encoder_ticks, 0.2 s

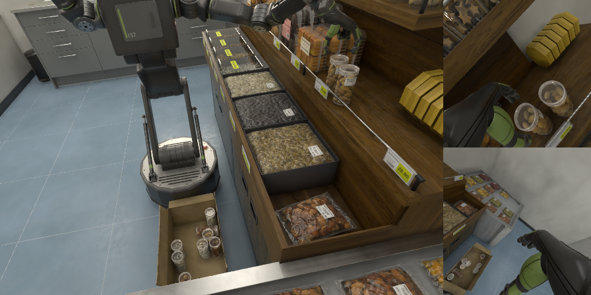R joints 145 15 -87 91 -72 97 -103, 361 15 1314, 0 0 -100, 100 0 0, 96, tips 15 -12 123, 21 106 124, 4 106 125, -13 107 122, -28 104 102. L joints 60 63 -21 66 22 -96 48, 474 689 1051, 0 6 -100, -28 -96 -6, 73, tips 15 -3 124, 24 -91 125, 6 -91 125, -10 -41 66, -21 -39 60. Torso joints 409. Camera 1291 162 1419, -75 8 -66, 17 98 -8
3703,2219,1061,3080,1229,3157,881,96,15,-12,123,21,106,124,4,106,125,-13,107,122,-28,104,102,2727,2761,1812,2797,2301,961,2597,73,15,-3,124,24,-91,125,6,-91,125,-10,-41,66,-21,-39,60,409

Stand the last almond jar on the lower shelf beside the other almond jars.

3703,2219,1061,3081,1229,3157,881,96,15,-12,123,21,106,124,4,106,125,-13,107,122,-28,104,102,2741,2753,1810,2849,2294,902,2613,73,15,-3,124,24,-90,125,6,-91,125,-10,-41,66,-21,-39,60,409
